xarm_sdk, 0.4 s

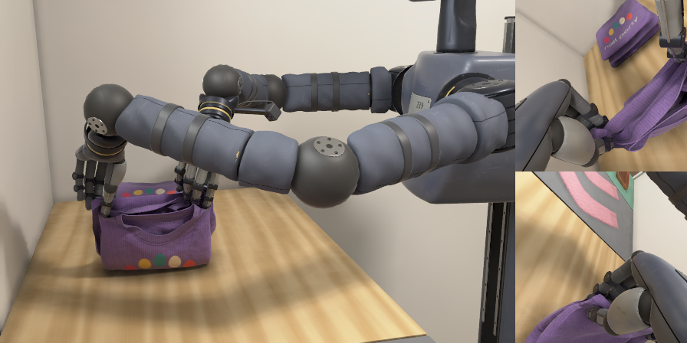R 531 149 942, 27 5 -96, -1 100 5, 2, tips 15 34 125, 22 52 126, 3 50 127, -12 47 122, -28 49 109. L 692 176 944, 20 -11 -97, -21 97 -15, 2, tips 13 -33 124, 21 -49 125, 2 -49 126, -13 -47 122, -28 -49 109. Base. Camera 466 1143 1226, -3 -97 -23, -100 3 -2
right.set_servo_cartesian([531.4, 149.0, 942.4, 177.3, 15.4, 179.7])
right.set_gripper_position(19)
right.move_thumb(14.5, 34.1, 125.0)
right.move_index(22.4, 52.4, 126.0)
right.move_middle(2.9, 50.2, 127.2)
right.move_ring(-12.1, 47.2, 121.9)
right.move_little(-27.9, 48.7, 109.2)
left.set_servo_cartesian([692.0, 175.5, 944.0, -171.0, 9.5, -166.5])
left.set_gripper_position(14)
left.move_thumb(13.3, -32.8, 124.5)
left.move_index(21.2, -49.3, 125.3)
left.move_middle(1.6, -49.3, 125.9)
left.move_ring(-12.8, -46.7, 121.9)
left.move_little(-27.7, -48.7, 108.7)
base.move(0.0, 0.0, 0.0)

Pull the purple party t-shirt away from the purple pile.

right.set_servo_cartesian([527.8, 168.8, 920.7, 178.0, 15.8, 179.9])
right.set_gripper_position(0)
right.move_thumb(16.5, 53.0, 118.8)
right.move_index(20.6, 41.8, 121.7)
right.move_middle(4.3, 41.7, 122.7)
right.move_ring(-12.1, 47.6, 121.5)
right.move_little(-27.8, 49.4, 109.2)
left.set_servo_cartesian([688.4, 195.3, 922.1, -170.5, 9.4, -166.4])
left.set_gripper_position(0)
left.move_thumb(19.4, -67.7, 108.5)
left.move_index(18.6, -29.2, 115.6)
left.move_middle(4.6, -38.8, 120.3)
left.move_ring(-12.8, -46.6, 121.9)
left.move_little(-27.6, -49.2, 109.2)
